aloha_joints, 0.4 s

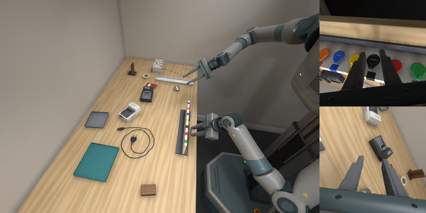R joints 25 67 -57 126 7 -45 -160, 586 -313 194, 79 21 -58, 58 -58 58, 42. L joints 11 18 -45 118 8 -79 58, 510 21 70, 50 -29 -81, -1 94 -34, 31. Torso joints 869. Base. Camera 643 593 802, 9 -71 -70, -99 -17 4
[0.195, 0.307, -0.788, 2.068, 0.148, -1.386, 1.005, 0.24, 0.441, 1.161, -0.990, 2.206, 0.118, -0.788, -2.800, 0.33, 0.869, 0.000, 0.000, 0.000]

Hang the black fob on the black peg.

[0.212, 0.302, -0.781, 2.039, 0.161, -1.371, 0.996, 0.21, 0.441, 1.161, -0.989, 2.206, 0.118, -0.788, -2.799, 0.33, 0.869, 0.000, 0.000, 0.000]
